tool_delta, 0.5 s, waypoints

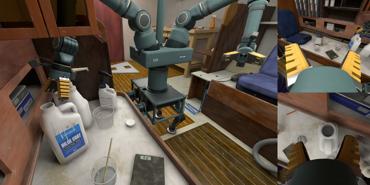R -329 253 433, -26 88 -40, -82 2 57, 79. L 444 147 547, -63 7 -77, -77 6 64, 87. Camera 592, 0 49 87, 100 0 0

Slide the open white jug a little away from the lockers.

R520515498498498501499 L500500500500500500501
